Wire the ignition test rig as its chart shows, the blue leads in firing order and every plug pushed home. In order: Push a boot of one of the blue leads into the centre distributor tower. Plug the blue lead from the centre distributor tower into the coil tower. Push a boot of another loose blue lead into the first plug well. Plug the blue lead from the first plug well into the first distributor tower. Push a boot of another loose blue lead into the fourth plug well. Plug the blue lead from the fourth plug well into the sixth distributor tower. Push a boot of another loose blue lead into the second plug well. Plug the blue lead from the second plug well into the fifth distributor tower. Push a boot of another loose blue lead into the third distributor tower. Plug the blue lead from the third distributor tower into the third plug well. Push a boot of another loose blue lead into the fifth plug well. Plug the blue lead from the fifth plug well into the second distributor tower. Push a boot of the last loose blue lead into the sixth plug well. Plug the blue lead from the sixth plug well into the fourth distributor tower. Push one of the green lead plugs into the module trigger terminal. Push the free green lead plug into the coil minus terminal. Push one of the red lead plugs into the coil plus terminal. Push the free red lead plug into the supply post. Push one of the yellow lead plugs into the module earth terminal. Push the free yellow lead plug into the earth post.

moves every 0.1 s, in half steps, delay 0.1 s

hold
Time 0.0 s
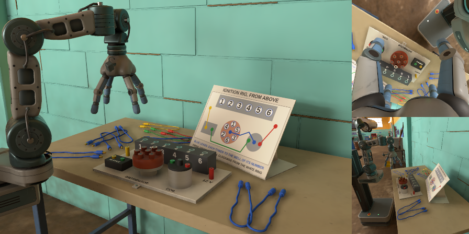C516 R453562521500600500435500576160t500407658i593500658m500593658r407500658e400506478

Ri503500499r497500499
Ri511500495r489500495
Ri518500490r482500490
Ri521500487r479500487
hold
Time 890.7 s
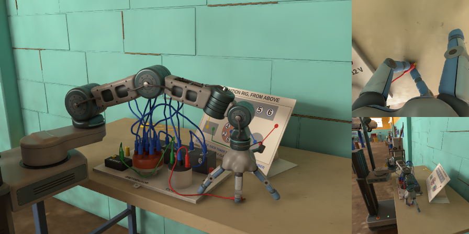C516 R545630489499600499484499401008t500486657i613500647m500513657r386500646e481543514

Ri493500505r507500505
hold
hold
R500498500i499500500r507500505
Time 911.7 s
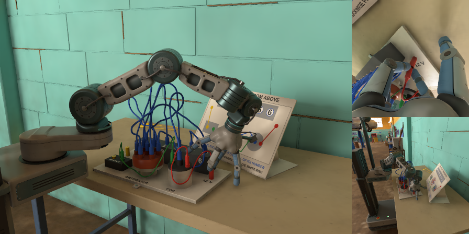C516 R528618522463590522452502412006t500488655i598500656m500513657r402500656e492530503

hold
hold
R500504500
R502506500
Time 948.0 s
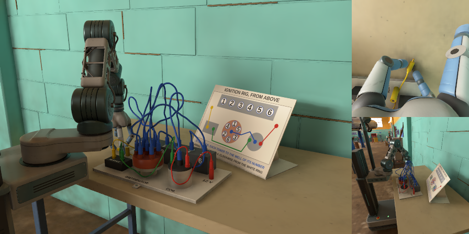C516 R435629599500600500596500527025t500478657i624500638m500522658r376500638e434509553

R500504498
hold
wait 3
R500502500t500505500m500495500
hold
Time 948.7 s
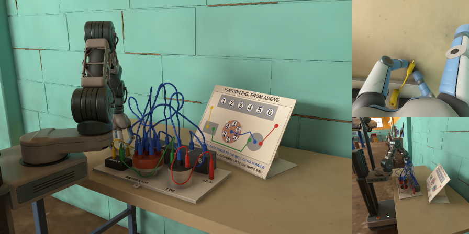C516 R435630599500600500596500527025t500478657i624500638m500522658r376500638e434509553

Rt500505500m500495500
Rt500505500m500495500
Rt500505500m500495500
Rt500505500m500495500
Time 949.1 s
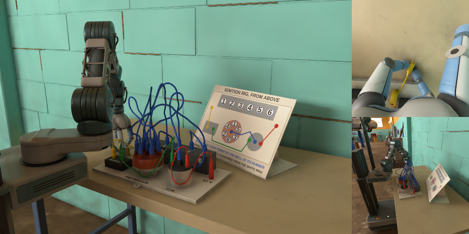C516 R435630599500600500596500527013t500484658i624500638m500516658r376500638e434509553

Rt500501499m500497498
Rt500504497i497500502m500492496r502500502
Ri494500506m500492495r506500505
Rt500506497i493500506m500492496r507500506
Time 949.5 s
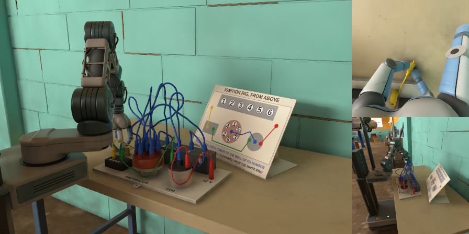C516 R435630599500600500596500527010t500486657i623500639m500515657r377500639e434509553

Rt500505498i493500505r507500506
Ri493500505r507500505
Ri493500505r507500505
Ri493500505
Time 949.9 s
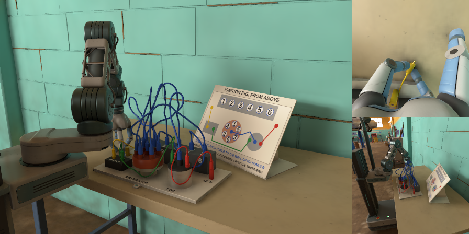C516 R435630599500600500596500527009t500486657i615500645m500514657r384500645e434509553

Ri493500505r507500505
R500500502i493500505r507500504
R495500510
R490500519r504500502
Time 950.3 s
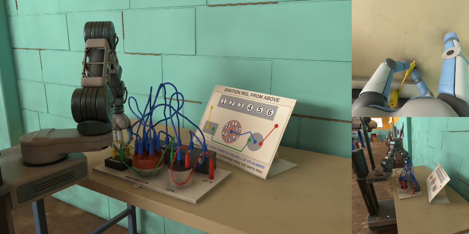C516 R435630599500600500596500527009t500486657i607500652m500514657r390500649e434509554

R487502525i501500499r506500503
R487502527
R485500527
R485500529i499500500
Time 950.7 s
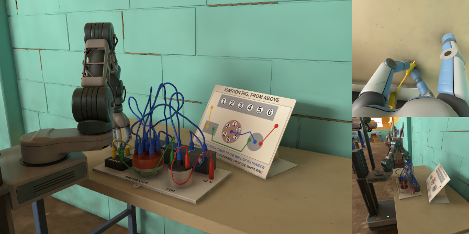C516 R432630604500600499596500527009t500486657i606500652m500514657r392500650e432510558

R485502529i497500501r505500503
R485502527
R488500523i497500502
R490500521
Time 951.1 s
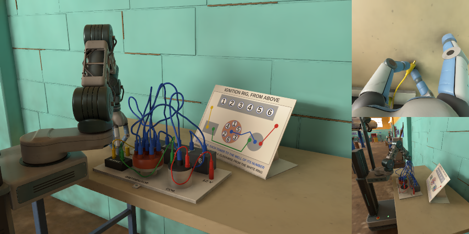C516 R429630610500600499596500527009t500486657i604500653m500514657r397500653e430512562

R495500514
hold
hold
hold
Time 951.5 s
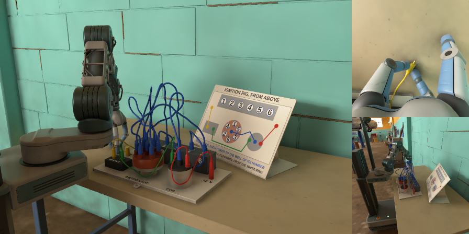C516 R428630612500600500596500527009t500486657i602500654m500514657r398500653e430512563

Rt500502499m500496499
R500498500t500499500m500499500
Rt500498500m500502500
R500498500500496500500t500496500m500504500
R500500500500480500500t500494500i506500496m500507500r494500497
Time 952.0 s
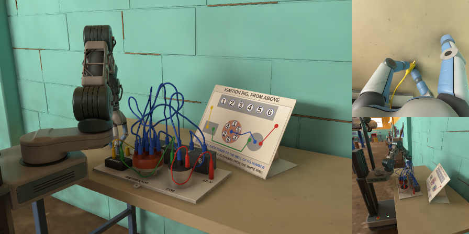C516 R428629612500600500596500527012t500485657i602500654m500515658r398500653e430512562

R498500500500464500500t500494500i514500491r487500492
R498502500500458500500i514500491r484500489
R500504500500462500500i514500490r486500490
R500502498500478500500i510500492r490500492
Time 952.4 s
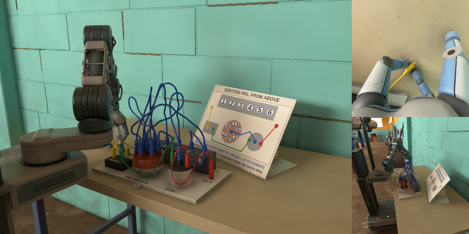C516 R428630612500600500586500550024t500478657i614500646m500522657r385500646e430512563

R500502498i508500494r493500495
R500502500
Rr498500498
Ri501500499
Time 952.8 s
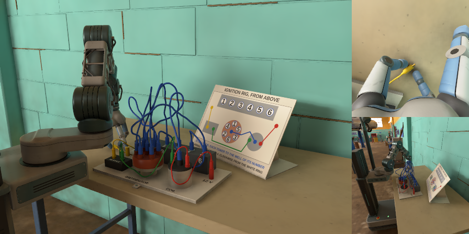C516 R428630612500600500583500556024t500478657i623500639m500522657r377500639e430512562

hold
Rt500500501
hold
Rm500501501
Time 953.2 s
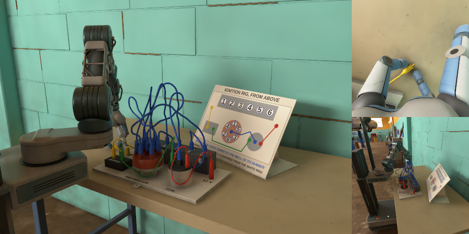C516 R428630612500600500583500556024t500478657i624500638m500522657r376500638e430512562

Rm500501500
hold
Rt500499500
hold
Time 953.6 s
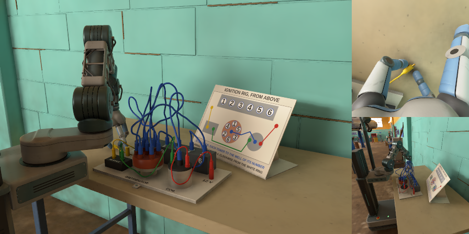C516 R428630612500600500583500556025t500478657i624500638m500522657r376500638e430512563

R500500498
R501498494
R503500492
R503502492500500500500
R501502494
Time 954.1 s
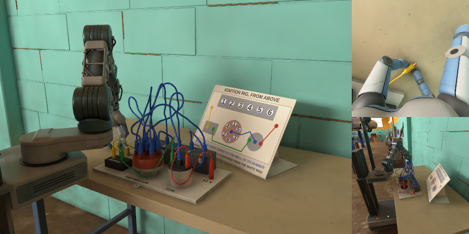C516 R428630611500600500583500556025t500478657i624500638m500522657r376500638e430512562

R500502496
hold
Rm500499500
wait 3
R500504500t500504500m500495500
Rt500505500
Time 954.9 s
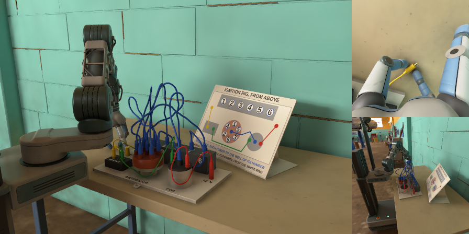C516 R428630610500600500583500556024t500478657i624500638m500522657r376500638e430512561

hold
Rt500505500m500496500
Rt500504500m500496500
Rt500504500m500496500
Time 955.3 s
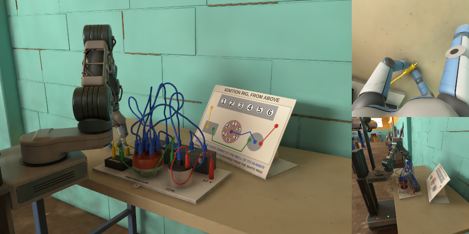C516 R428630610500600500583500556013t500484657i624500638m500516657r376500638e430512561

Rt500504500m500496500
Rt500502499m500497498
Rt500504497i497500503m500493496r503500503
Ri493500506r507500506
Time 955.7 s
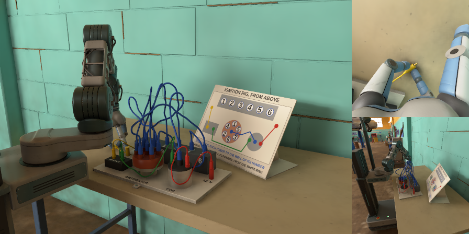C516 R428630610500600500583500556009t500487657i624500639m500515657r376500638e430512561

Rt500505498i493500506m500492497r507500506
Ri493500506r507500506
Ri493500505r507500505
Ri494500505r507500505
